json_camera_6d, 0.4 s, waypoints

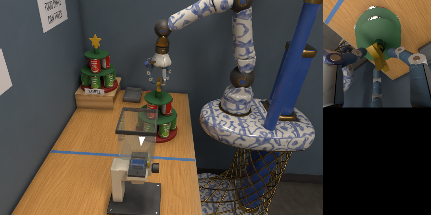R -6 -119 1170, -5 85 53, -29 -52 80, 46, tips 0 -32 147, 27 16 146, -26 16 146. Base. Camera 797, 5 -85 -53
{"arm": {"position": [-0.006, -0.119, 1.170], "rotation": [-0.957, 0.110, -0.269, -0.285, -0.521, 0.804], "gripper": 0.046, "thumb": [0.000, -0.032, 0.147], "index": [0.027, 0.016, 0.146], "middle": [-0.026, 0.016, 0.146]}, "base": [0.000, 0.000, 0.000]}

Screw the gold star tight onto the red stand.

{"arm": {"position": [0.008, -0.158, 1.146], "rotation": [-0.955, 0.114, -0.275, -0.294, -0.520, 0.802], "gripper": 0.044, "thumb": [0.000, -0.031, 0.147], "index": [0.026, 0.015, 0.146], "middle": [-0.026, 0.015, 0.147]}, "base": [0.000, 0.000, 0.000]}
